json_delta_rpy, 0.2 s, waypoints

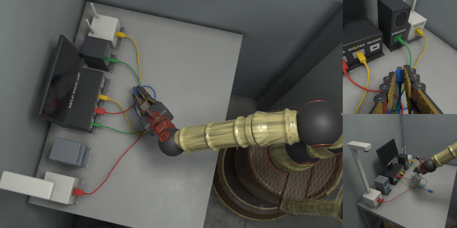R 604 22 100, 59 -49 -64, -50 -84 19, 15. Camera 393 317 1491, 6 -19 -98, -94 -33 0

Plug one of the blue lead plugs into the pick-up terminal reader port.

{"arm": {"position": {"x": 17.5, "y": -3.8, "z": -0.7}, "rotation": {"roll": 0.0, "pitch": 0.1, "yaw": 9.5}, "grip": 0.00}}
